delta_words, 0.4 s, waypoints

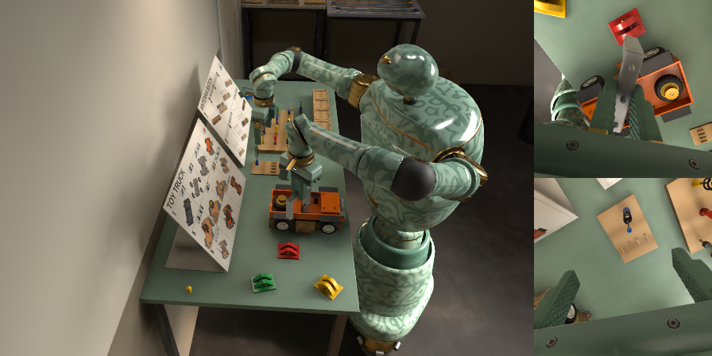R -14 842 1195, -1 100 0, 34 0 94, 99. L 89 787 821, 2 100 0, -71 1 70, 15. Base. Camera 1017, 0 66 75, 100 0 0

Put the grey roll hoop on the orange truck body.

R right 1 tipaway 0 L left 1 down 25 away 94 ccw 32 tipleft 1 close 15 B500500500
